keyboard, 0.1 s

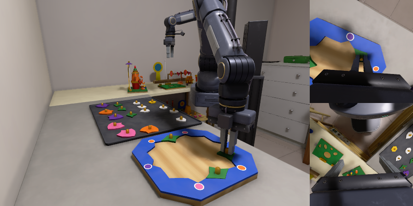R 108 23 1301, 0 100 0, -30 0 -95, 110. L 204 269 457, 0 100 0, 71 0 -70, 11. Base. Camera 304, -1 27 96, 100 2 0

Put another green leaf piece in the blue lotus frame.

L> z17
